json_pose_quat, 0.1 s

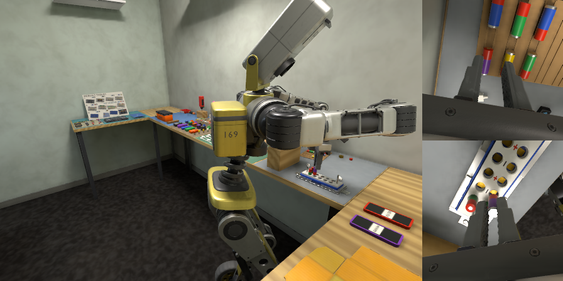R 333 72 77, 0 0 -100, -21 -98 0, 12. L 519 409 54, 0 -2 -100, -78 -62 1, 24. Base. Camera -160 -718 498, 4 94 -33, 100 -6 -4
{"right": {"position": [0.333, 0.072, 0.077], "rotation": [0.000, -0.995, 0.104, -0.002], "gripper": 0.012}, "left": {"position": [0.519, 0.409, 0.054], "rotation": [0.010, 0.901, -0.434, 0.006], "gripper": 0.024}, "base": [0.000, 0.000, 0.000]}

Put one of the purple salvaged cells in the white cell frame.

{"right": {"position": [0.332, 0.071, 0.077], "rotation": [0.002, -0.995, 0.104, -0.001], "gripper": 0.000}, "left": {"position": [0.523, 0.415, 0.044], "rotation": [0.002, 0.903, -0.430, 0.001]}}
